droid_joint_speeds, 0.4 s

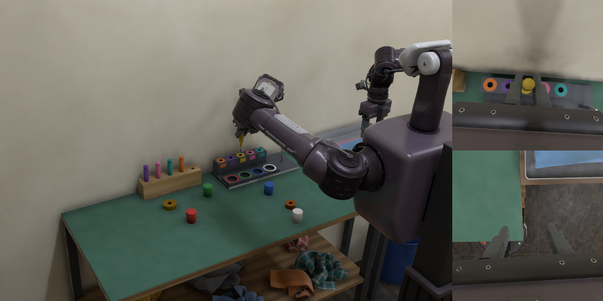R joints 135 45 -128 107 -78 27 137, 469 -250 192, 0 0 -100, 12 -99 0, 60. L joints 106 21 -114 72 -57 -9 145, 718 129 149, 58 3 -82, 5 -100 0, 16. Torso joints 664. Base. Camera -765 1017 1038, 76 -43 -49, -47 -88 4

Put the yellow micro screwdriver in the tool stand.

[0.00, 0.00, 0.00, 0.00, 0.00, 0.00, 0.00, 0.46, -0.04, 0.00, -0.01, -0.01, 0.03, 0.00, -0.03, 1.00, 0.000, 0.000, 0.000, 0.000]
